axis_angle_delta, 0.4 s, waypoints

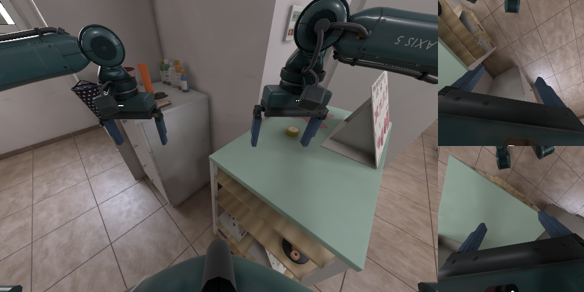R 391 -144 202, 0 0 -100, 0 100 0, 110. L 433 209 174, 0 0 -100, 0 100 0, 110. Base. Head 0 39. Camera 115 0 409, 78 0 -63, 0 -100 0

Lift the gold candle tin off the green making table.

right position: 0.0 0.0 0.0
left position: 0.0 0.0 0.0; rotation: 0.00 -1.00 -0.01 0.1
base: 6.0 2.7 -9.7
head: 0.1 0.0
